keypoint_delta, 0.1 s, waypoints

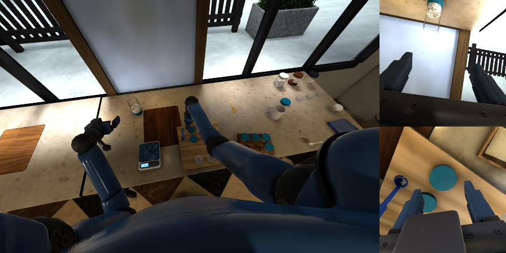R 10 806 532, 0 100 0, 57 0 82, 68. L -422 581 408, -15 53 83, -98 0 -18, 94. Base. Head -10 57. Camera 894, 0 84 54, 100 0 0

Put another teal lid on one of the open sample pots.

R500504500501500500501499500 L500501500 B500500500 E500496
